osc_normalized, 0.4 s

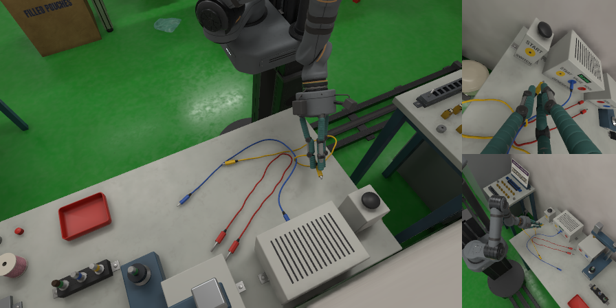R 71 516 99, 22 70 -68, 20 65 73, 15. Base. Camera 425 791 815, -18 -49 -86, -92 40 -4

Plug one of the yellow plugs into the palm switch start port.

[-0.221, 0.192, -0.089, 0.004, -0.004, 0.380, 1.00, 0.000, 0.000, 0.000]
